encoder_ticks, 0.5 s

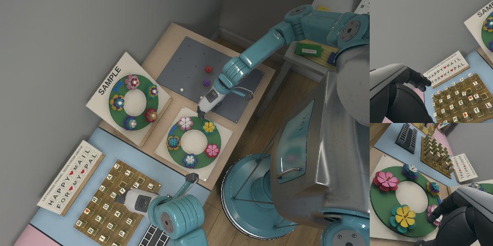R joints 27 45 -54 115 37 -54 11, 385 -132 64, 0 0 -100, 69 72 0, 21, tips 15 21 124, 16 72 125, 6 43 74. L joints 64 57 -51 124 52 -89 55, 473 250 303, 0 0 -100, -100 0 0, 96, tips 15 12 123, 21 -106 124, 4 -106 125. Torso joints 391. Base. Camera 344 286 1092, 11 -33 -94, -97 -25 -2
2350,2556,1429,3359,2469,1438,2174,21,15,21,124,16,72,125,6,43,74,2774,2692,1469,3455,2639,1031,2674,96,15,12,123,21,-106,124,4,-106,125,391,0,0,2048

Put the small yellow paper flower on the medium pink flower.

2308,2638,1430,3307,2536,1568,2090,21,16,21,124,16,72,125,6,43,74,2775,2691,1469,3456,2638,1030,2674,96,15,12,123,21,-106,124,4,-106,125,391,0,0,2048
